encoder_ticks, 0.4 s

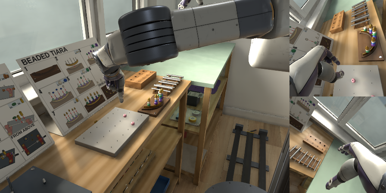R joints 118 78 -92 134 -99 84 -123, 431 -281 356, 0 0 -100, 100 0 0, 96, tips 15 -12 123, 21 106 124, 4 106 125, -13 107 122, -28 104 102. L joints 83 51 -105 92 109 -38 -32, 556 184 87, -7 -4 -100, -49 87 0, 10, tips 15 -29 125, 15 -64 126, 6 -44 74, -10 -40 65, -21 -39 60. Torso joints 706. Base. Camera 116 850 475, 41 -80 -44, -89 -45 -1
3385,2930,1004,3575,920,2999,651,96,15,-12,123,21,106,124,4,106,125,-13,107,122,-28,104,102,2989,2629,857,3090,3289,1619,1684,10,15,-29,125,15,-64,126,6,-44,74,-10,-40,65,-21,-39,60,706,0,0,2048

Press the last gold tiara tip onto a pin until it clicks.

3385,2930,1004,3576,919,2998,651,96,15,-12,123,21,106,124,4,106,125,-13,107,122,-28,104,102,2921,2568,955,2829,3470,1393,1259,10,15,-29,124,15,-64,126,6,-44,74,-10,-40,65,-21,-39,59,706,0,0,2048
